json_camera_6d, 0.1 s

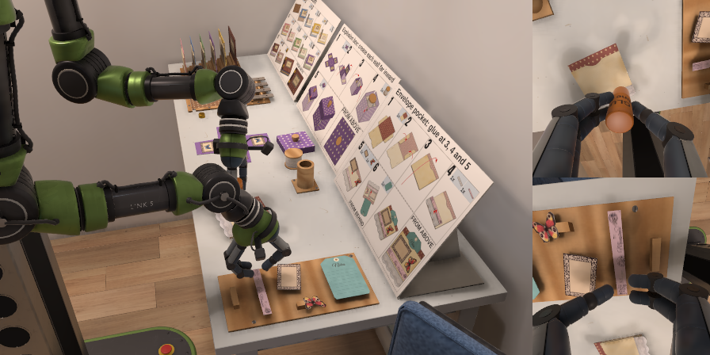R -18 191 1096, 2 82 57, -98 14 -16, 17, tips 0 -18 129, 12 17 131, -12 17 131. L -68 30 1206, 2 80 59, -10 59 -80, 21, tips 0 20 145, 12 -18 146, -12 -18 146. Base. Camera 1609, -3 -82 -57
{"right": {"position": [-0.018, 0.191, 1.096], "rotation": [0.215, 0.557, -0.802, -0.976, 0.140, -0.164], "gripper": 0.017, "thumb": [0.000, -0.018, 0.129], "index": [0.012, 0.017, 0.131], "middle": [-0.012, 0.017, 0.131]}, "left": {"position": [-0.068, 0.030, 1.206], "rotation": [0.995, 0.045, -0.089, -0.098, 0.592, -0.800], "gripper": 0.021, "thumb": [0.000, 0.020, 0.145], "index": [0.012, -0.018, 0.146], "middle": [-0.012, -0.018, 0.146]}, "base": [0.000, 0.000, 0.000]}

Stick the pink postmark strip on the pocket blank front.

{"right": {"position": [-0.018, 0.204, 1.108], "rotation": [0.211, 0.558, -0.803, -0.977, 0.138, -0.161], "gripper": 0.017, "thumb": [0.000, -0.018, 0.129], "index": [0.012, 0.017, 0.131], "middle": [-0.012, 0.017, 0.131]}, "left": {"position": [-0.067, 0.030, 1.206], "rotation": [0.995, 0.045, -0.089, -0.099, 0.593, -0.799], "gripper": 0.006, "thumb": [0.000, 0.006, 0.140], "index": [0.012, -0.005, 0.141], "middle": [-0.012, -0.003, 0.141]}, "base": [0.000, 0.000, 0.000]}
